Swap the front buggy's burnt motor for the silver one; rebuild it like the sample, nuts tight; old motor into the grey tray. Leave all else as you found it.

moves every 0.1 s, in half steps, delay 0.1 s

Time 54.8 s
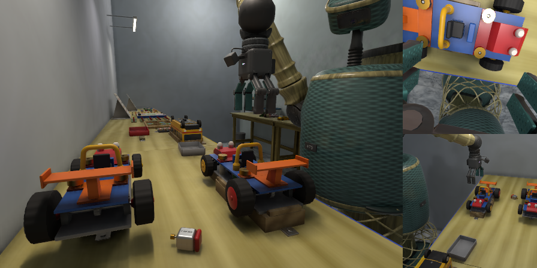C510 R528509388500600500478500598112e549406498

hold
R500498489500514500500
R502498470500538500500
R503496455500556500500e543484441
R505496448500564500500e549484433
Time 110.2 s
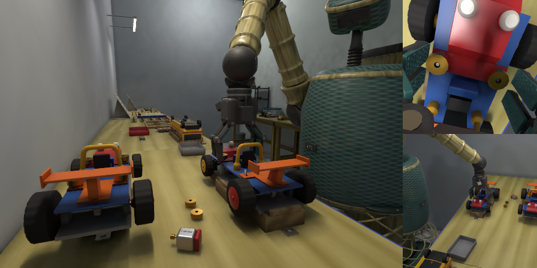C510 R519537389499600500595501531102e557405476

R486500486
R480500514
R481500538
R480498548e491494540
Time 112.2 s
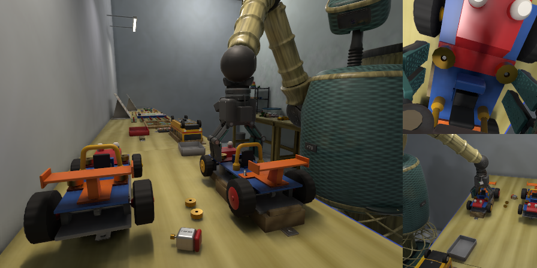C510 R517537389499600500595501531102e556406476

R481498547e493494538
R498500533e498494527
R513500513
R521500485
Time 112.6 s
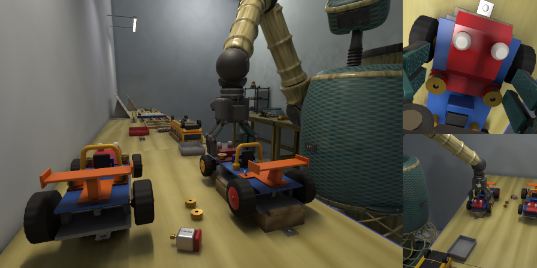C510 R516537396499600499595501531101e556404482

R519498462
R520500452
R519500453e499510467
R502500467
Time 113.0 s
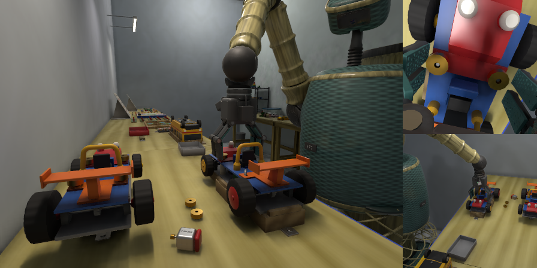C510 R519537387499600500595501531101e558405474

R487500487
R480500514
R483500537
R480498548
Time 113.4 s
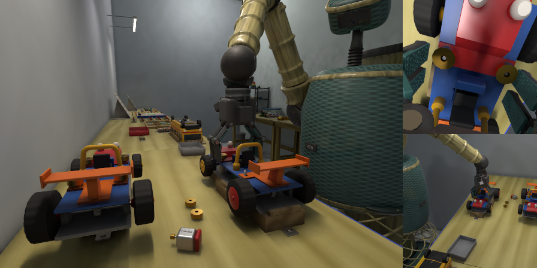C510 R517537388499600500595501531102e556406474

R481498547e491494540
R497500534
R513500513
R521498485
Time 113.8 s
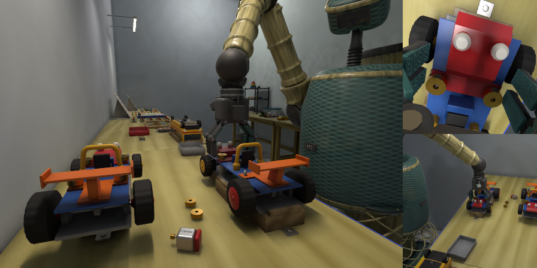C510 R516537396499600499595501531101e555404481

R522498462
R520500452
R517500452e500510466
R503500466e489512480
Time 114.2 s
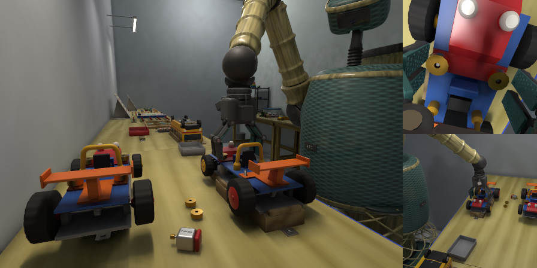C510 R519537387499600500595501531101e558405474

R487500487
R480500514
R480500537
R480498548
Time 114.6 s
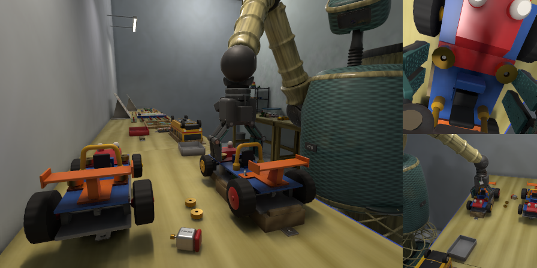C510 R517537389499600500595501531101e556406476

R483498548e493494538
R498500533
R513500513
R521500485
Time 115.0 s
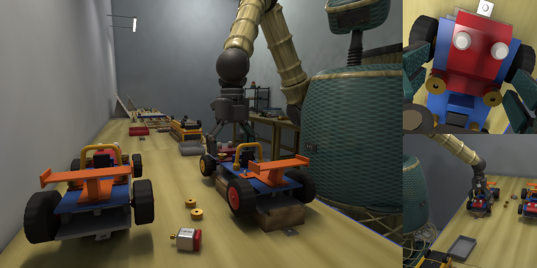C510 R516537396499600499595501531101e555404481

R522498462
R520500452e505508465
R517500452e499510467
R502500467
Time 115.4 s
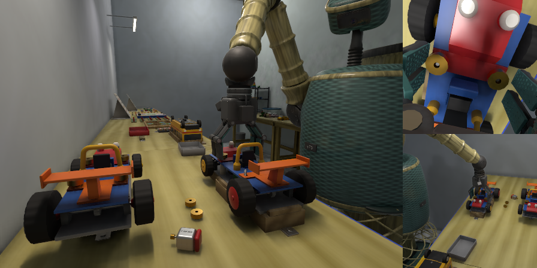C510 R519537387499600500595501531101e558405475

R487500487
R480500514
R480500537
R480498548e491494540
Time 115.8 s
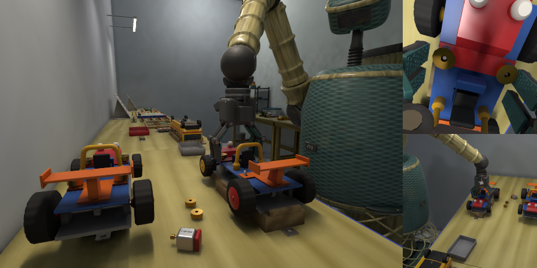C510 R517537388499600500595501531102e556406474

R481498547e493494541
R497500534
R513498513
R521500485
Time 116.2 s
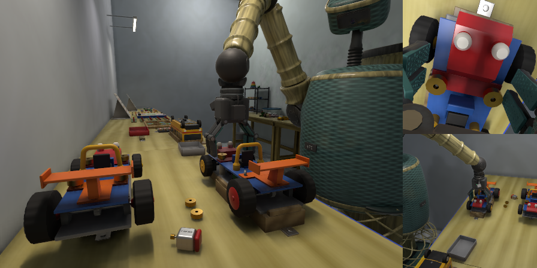C510 R516537396499600499595501531101e555404482

R520500463
R519500453e503508463
R517500452e500510466
R502500467e495510477
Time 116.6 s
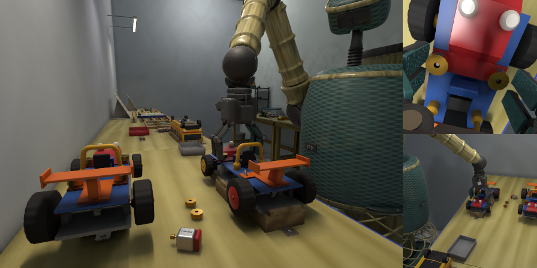C510 R519537387499600500595501531101e557405475

R487500487e489508491
R480500514e487502513
R480500537e493496530
R480498548e495494538
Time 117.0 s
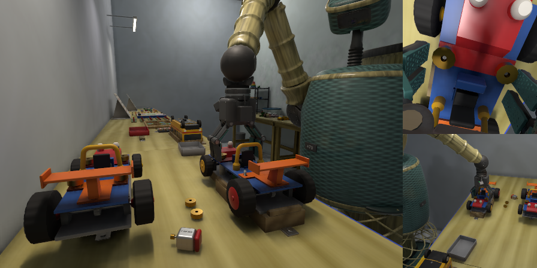C510 R517537389500600500595500531102e556406476

R480498545e494494537
R487498530
hold
hold
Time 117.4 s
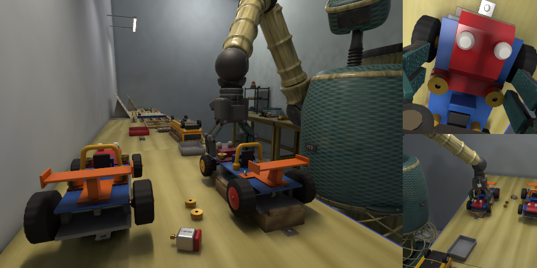C510 R515537396500600500595501531101e555405482

hold
R508500503
R517500503
R521500485
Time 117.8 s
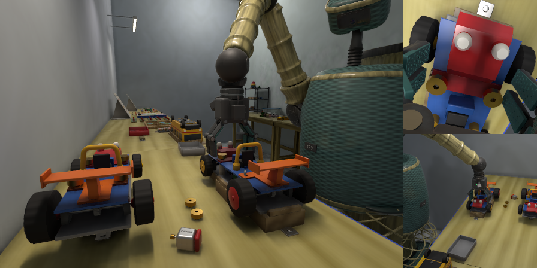C510 R516537396499600500595501531101e556404482

R520500463
R519500451e503508466
R519500451e499510467
R505500468
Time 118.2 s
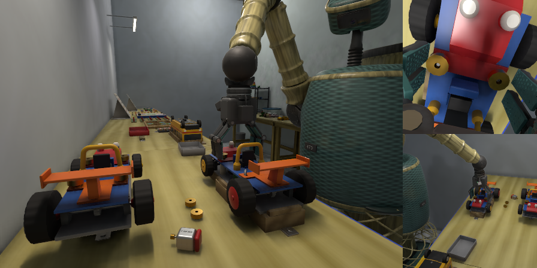C510 R519537388499600500595501531101e558405476

R487500487
R479500515
R480500537
R480498548
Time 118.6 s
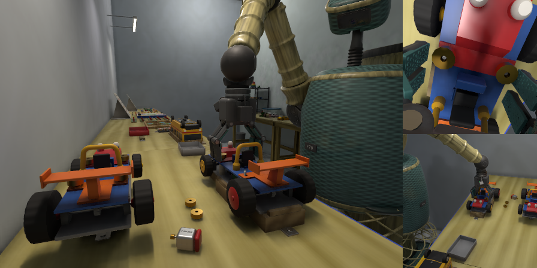C510 R517537388500600500595500531102e556406474

R483498548e493494538
R498498533e500494528
R513500513e507494510
R521500485e510498487
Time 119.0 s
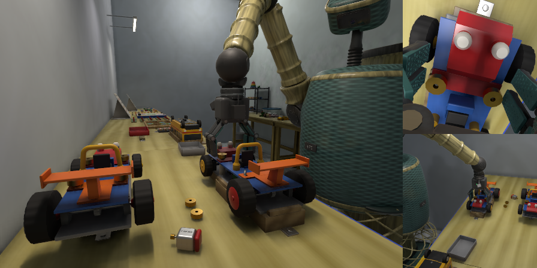C510 R516537396499600499595501531101e556404482

R520498463e509502469
R520500452e505506462
R517500452e503508463
R502500467e496510476
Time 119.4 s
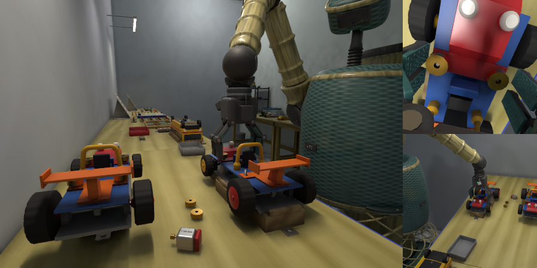C510 R519537387499600500595501531101e558405475

R487500487e487508493
R480500514e487502513
R480500537e493496530
R480498548e495494538
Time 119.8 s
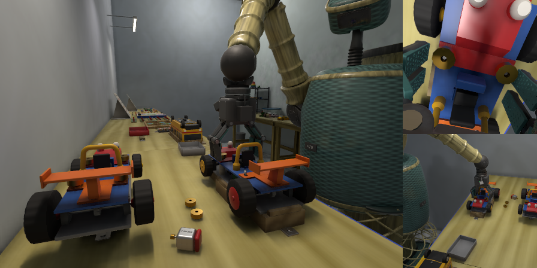C510 R517537389500600500595500531102e556406476

R483498548e495494538
R498500533
R513500513
R521500485
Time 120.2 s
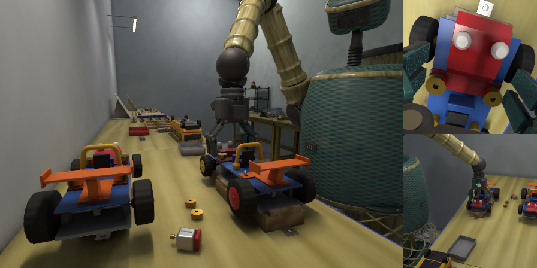C510 R516537396499600499595501531101e555404482

R520498463
R520500452
R517500452e500510466
R503500466e489510480
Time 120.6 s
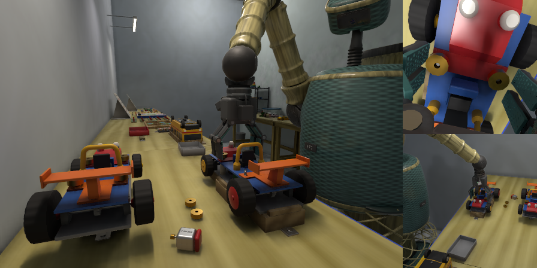C510 R519537387499600500595501531101e558405474

R487500487
R479500515
R481500538
R480498548
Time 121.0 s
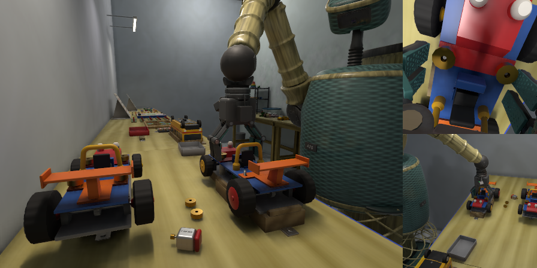C510 R517537389500600500595500531101e556405476

R481498547e494494540
R497498534
R513500513
R521500485
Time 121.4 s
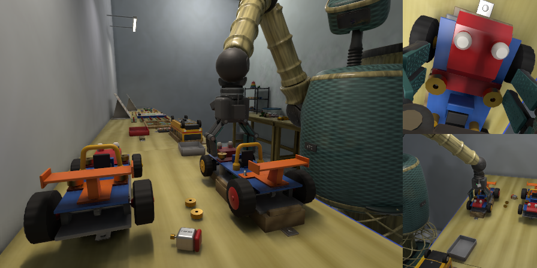C510 R516537396499600499595501531101e556404482

R522500462
R520500452e503508463
R519500453e499510467
R502498467
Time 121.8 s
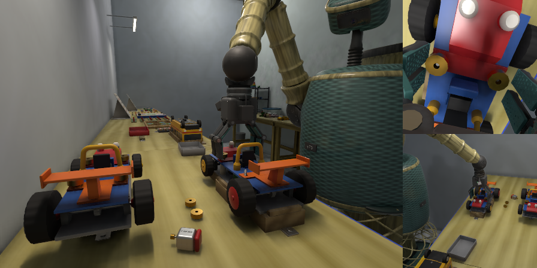C510 R519537387499600500595501531101e558405475

R487500487
R480500514
R480500537
R481498547e493494538
